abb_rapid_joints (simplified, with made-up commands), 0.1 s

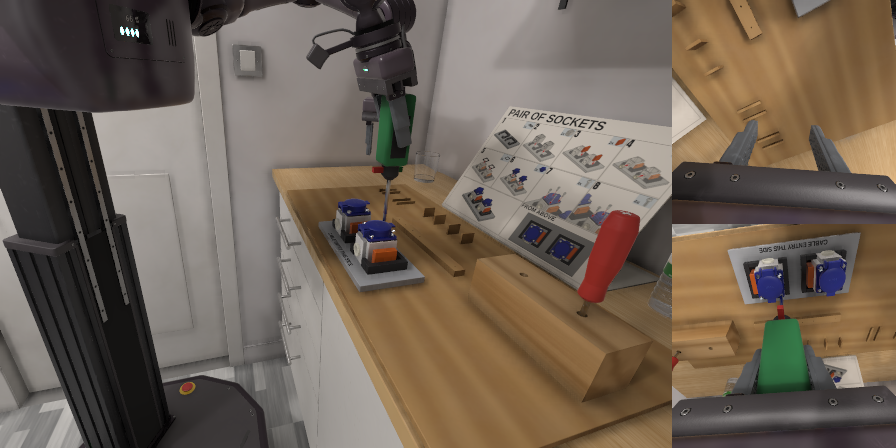R joints 112 9 -102 96 -68 3 150, 497 73 234, 30 17 -94, -47 88 0, 42. L joints 123 57 -135 104 -74 9 -140, 463 355 152, 0 9 -100, -100 2 0, 60. Torso joints 837. Base. Camera 512 -476 317, -17 90 -41, 98 21 5
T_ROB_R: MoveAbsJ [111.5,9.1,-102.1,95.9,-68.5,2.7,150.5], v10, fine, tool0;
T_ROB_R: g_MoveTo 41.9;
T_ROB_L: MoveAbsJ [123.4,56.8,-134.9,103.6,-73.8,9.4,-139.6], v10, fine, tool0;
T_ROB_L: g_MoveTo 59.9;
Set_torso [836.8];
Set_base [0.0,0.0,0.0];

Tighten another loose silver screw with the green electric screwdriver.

T_ROB_R: MoveAbsJ [110.9,9.0,-102.7,95.9,-68.0,2.1,150.4], v50, fine, tool0;
T_ROB_R: g_MoveTo 31.9;
T_ROB_L: MoveAbsJ [123.4,56.7,-134.9,103.4,-73.8,9.5,-139.7], v10, fine, tool0;
Set_base [-0.1,0.0,0.0];
